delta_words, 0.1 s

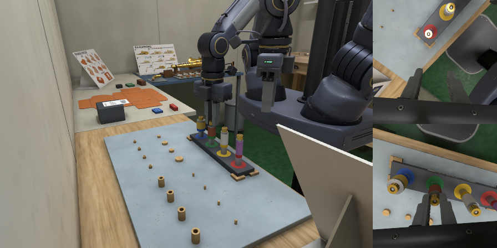R 72 259 675, 0 100 0, 71 0 -70, 15. L 192 168 538, 0 100 0, 46 0 89, 40. Base. Camera 1174, -1 37 93, 100 3 0

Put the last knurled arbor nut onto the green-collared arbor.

R down 1 near 1 ccw 1 open 15 L right 0 B500500500
